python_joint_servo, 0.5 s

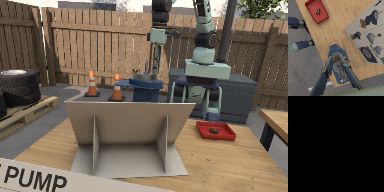R joints 47 23 16 105 -8 53 67, 417 -261 315, 0 0 -100, 100 -8 0, 25. Torso joints 387. Base. Camera 1276 -177 479, -93 -14 -33, -17 98 7
arm.servo_j([0.824, 0.403, 0.286, 1.839, -0.142, 0.920, 1.175])
arm.gripper.move(0.025)
torso.move(0.387)
base.move(0.000, 0.000, 0.000)

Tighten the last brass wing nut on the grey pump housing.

arm.servo_j([0.838, 0.240, 0.288, 1.799, -0.079, 1.116, 1.126])
arm.gripper.move(0.064)
